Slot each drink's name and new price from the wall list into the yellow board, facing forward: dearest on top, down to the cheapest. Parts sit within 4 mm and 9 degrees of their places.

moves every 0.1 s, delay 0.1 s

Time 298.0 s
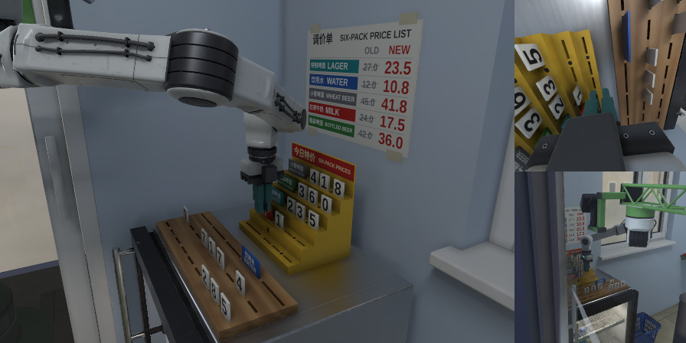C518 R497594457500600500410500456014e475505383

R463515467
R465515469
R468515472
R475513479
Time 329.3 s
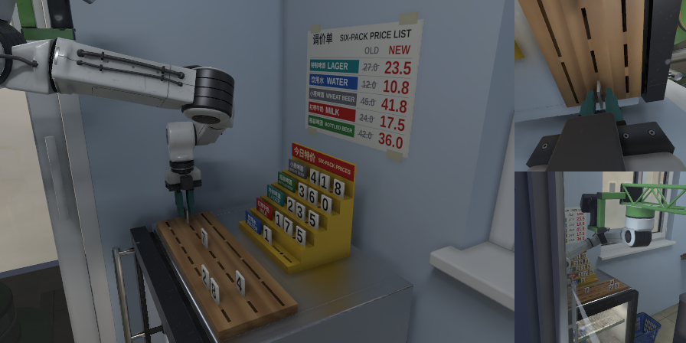C518 R443613500500600500410500456021e472520431

hold
R500500500
hold
hold
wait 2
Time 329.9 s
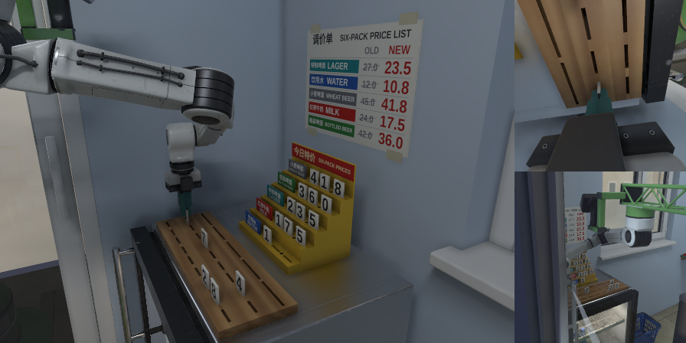C518 R443613500500600500410500456004e472520431

R500491500
R502483498
R512479491
R525481483
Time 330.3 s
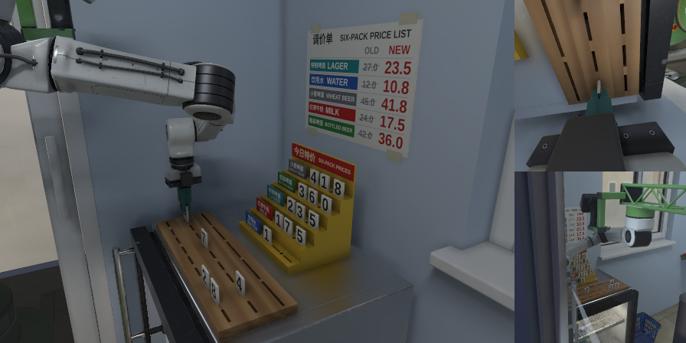C518 R443610500500600500410500456004e472518430

R535484476
R541487472
R543489470
R544490470
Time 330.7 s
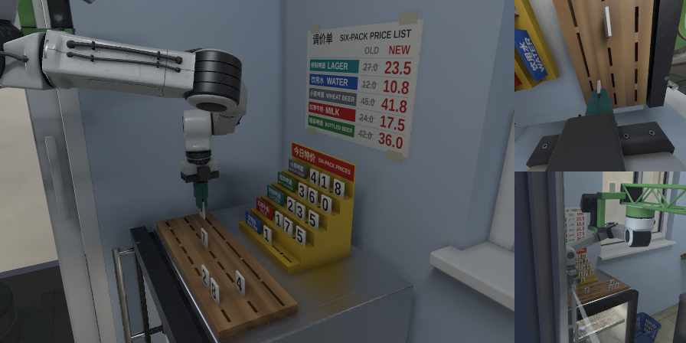C518 R459603489500600500410500456004e476512417

R544490469
R544489469
R544489470
R544490470
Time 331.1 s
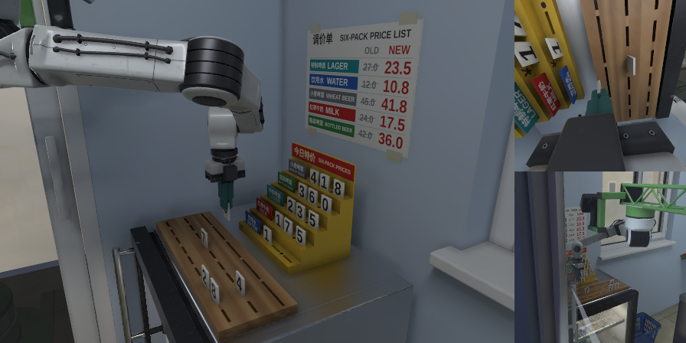C518 R477598475500600500410500456004e477507401

R544490470
R543490470
R541491471
R537496473
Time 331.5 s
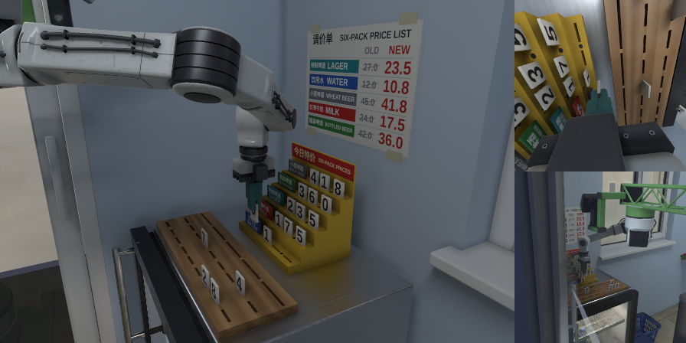C518 R496594462500600500410500456004e476505390

R528510480
R519523487
R510527493
R504523497
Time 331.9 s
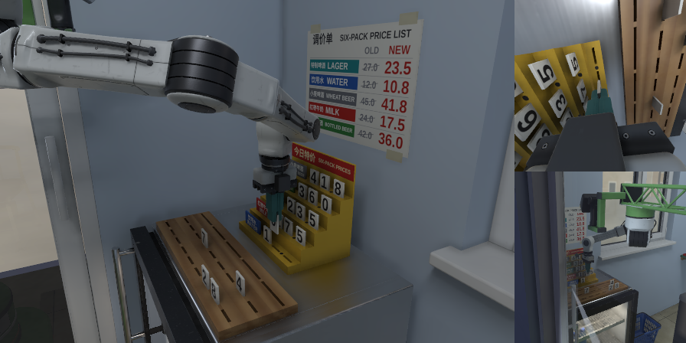C518 R507600454500600500410500456004e475508386

R500516500
R500510500
R500505500
hold
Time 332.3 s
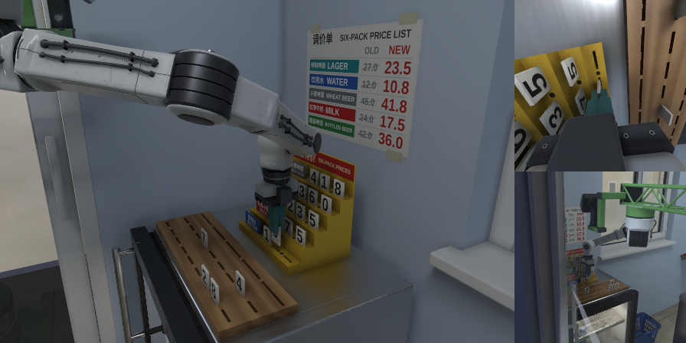C518 R507606454500600500410500456004e475513387

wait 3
R499500500
R499501500501501500500
R500503500
R500505500
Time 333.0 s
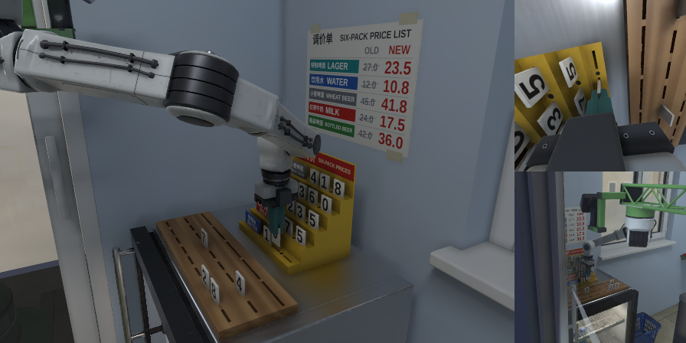C518 R507607454500600501410500457004e475513387

R500506500
R499506500
R499505500
R499505500
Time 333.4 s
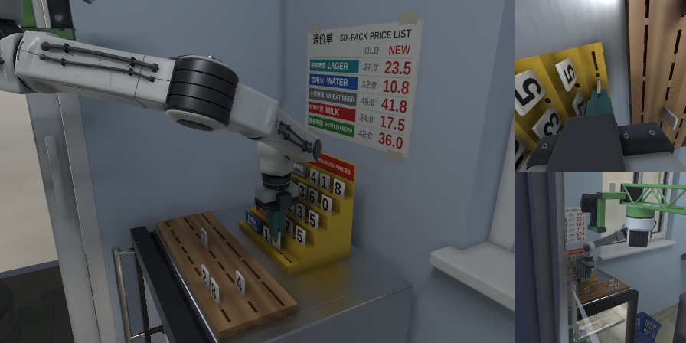C518 R507609454500600501410500457004e475515387

R500505500
R500506500
R500506500
R500505500
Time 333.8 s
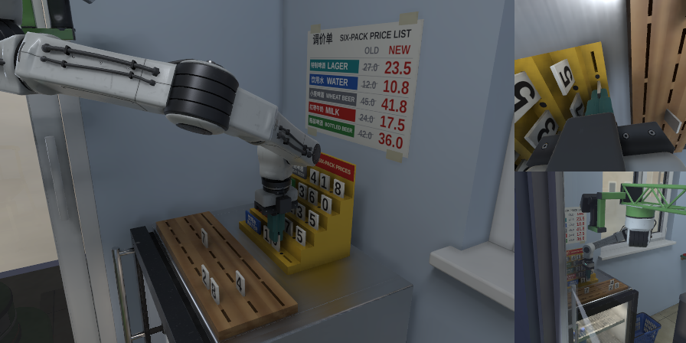C518 R507612454500600501410500457004e474516388

R500505500
hold
hold
hold
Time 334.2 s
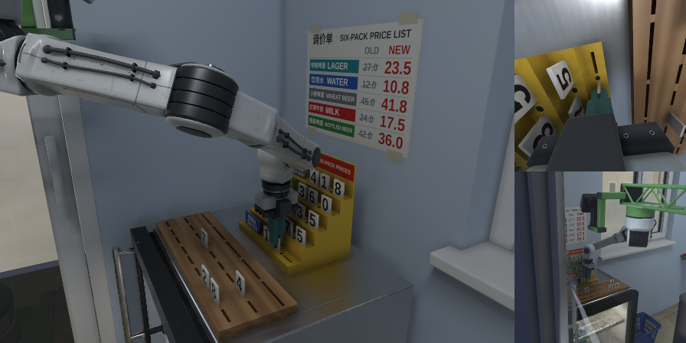C518 R507613454500600501410500457004e474518388

R500500500500500501514
R500500500500500501506
hold
hold
hold
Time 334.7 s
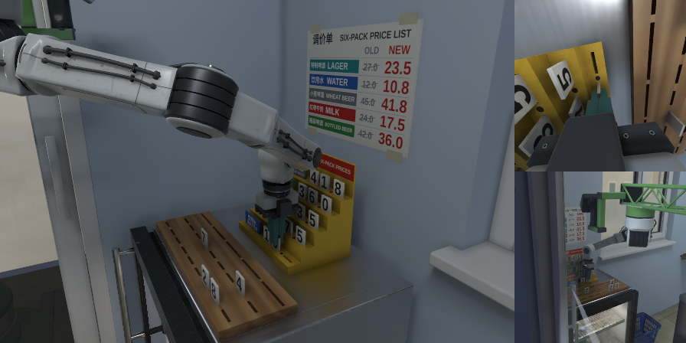C518 R507613454499600501410500457004e474518388

hold
hold
hold
hold
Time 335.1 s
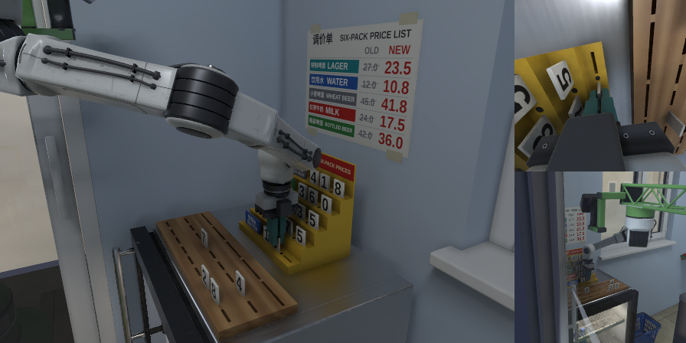C518 R507614454499600501410500457010e474518388

R500497499
R500488499
R498478498
R493473490
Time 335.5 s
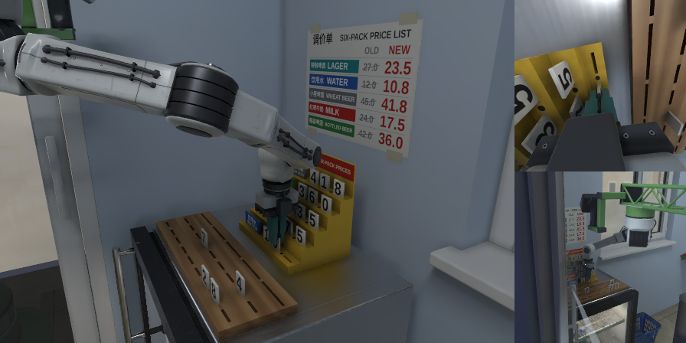C518 R507612454499600501410500457010e474517388

R486474479
R478482467e491486461
R471491458500500500511
R469498454
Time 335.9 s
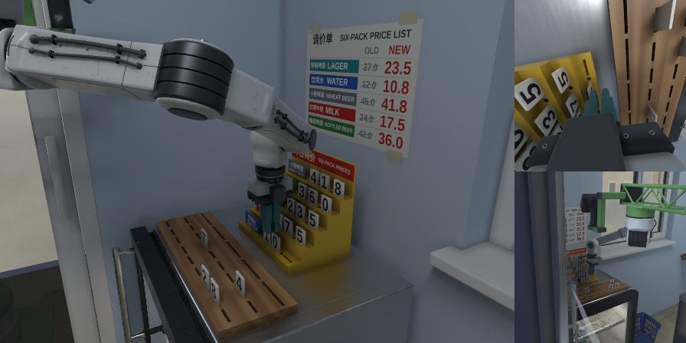C518 R501602446500600501410500457010e473509376

R468501453499500500500
R468503453
R469503453
R469504454
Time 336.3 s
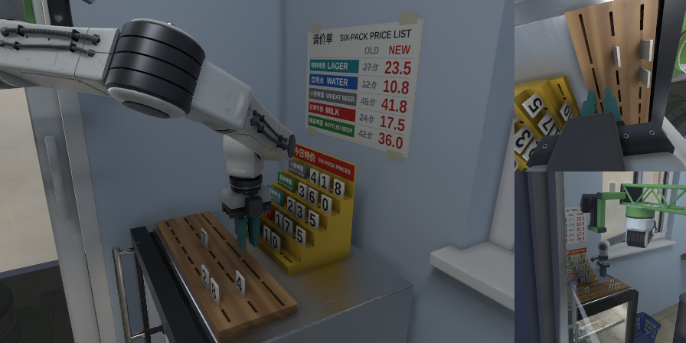C518 R488602427500600500410500457021e464505357

R471505458
R477506466
R484505476
R491506487
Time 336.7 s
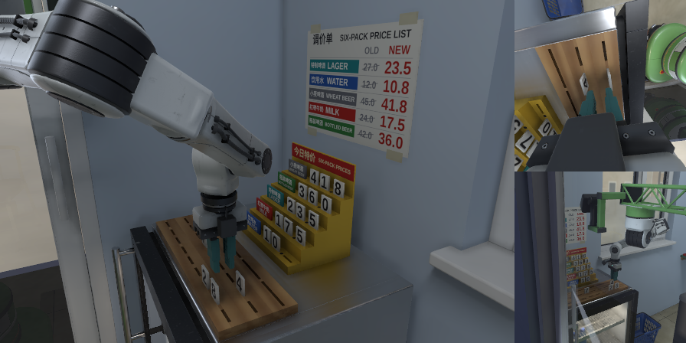C518 R476604409500600500410500457021e453502343

R496506495
R499504499
hold
R500500500
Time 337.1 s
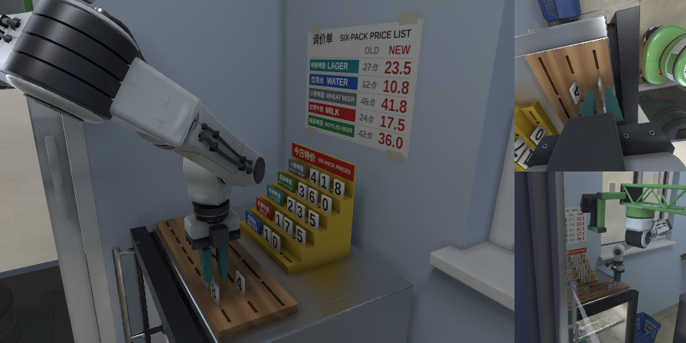C518 R473606406500600500410500457021e451502340

hold
hold
R500512500
R499523500500499500479
R499520500
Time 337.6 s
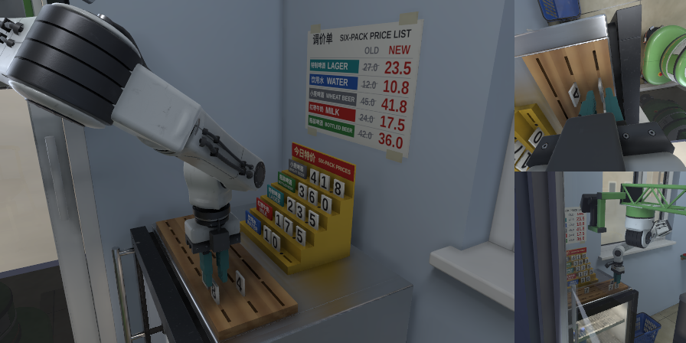C518 R473610406500600500410500457021e451504341

R499509500
hold
hold
R500500500
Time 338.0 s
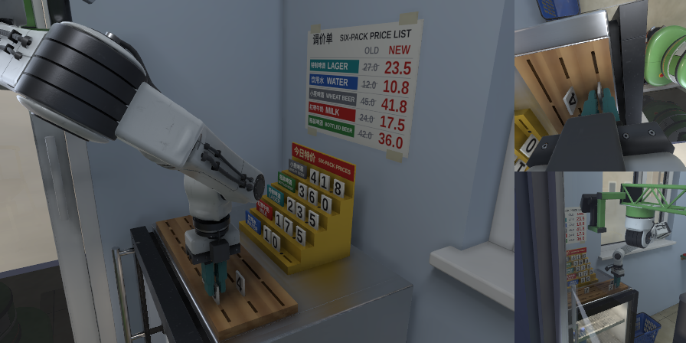C518 R473614406500600500410500456009e452508342

hold
hold
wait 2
R500491500
R500481500
